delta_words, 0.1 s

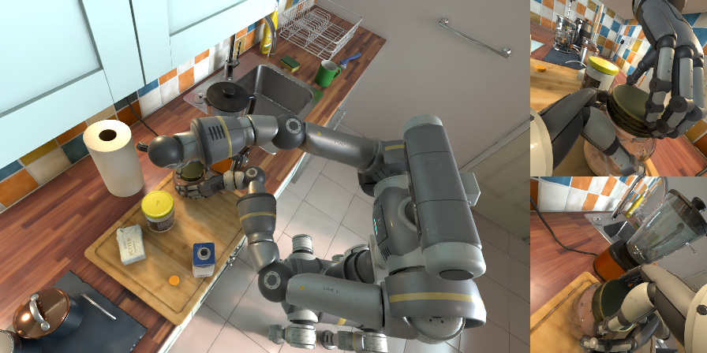R -89 685 482, 0 100 0, 46 0 89, 72, tips 13 -1 106, 19 82 106, 4 84 105, -10 83 102, -24 79 90. L -81 736 477, -76 40 51, 56 0 83, 81, tips 13 19 99, 17 -95 101, 4 -93 104, -10 -91 101, -23 -87 86. Camera 820, 17 81 56, 98 -21 0

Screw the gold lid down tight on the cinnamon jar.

R down 2 tipaway 0 close 14t500509501i500495501m499497500r500499500 L left 1 down 1 tipaway 0t499499501i500502501m500501500r500501500l500500500
